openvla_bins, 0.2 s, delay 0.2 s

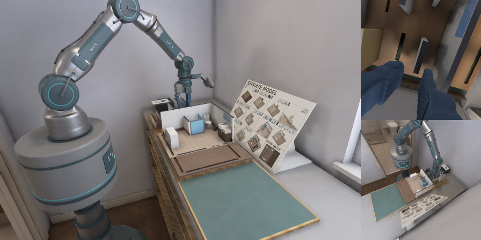R 38 -62 1209, 8 91 41, 95 -19 25, 24. Base. Camera 562, -7 -91 -41

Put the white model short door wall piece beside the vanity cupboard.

127 135 131 128 128 128 68 128 128 128
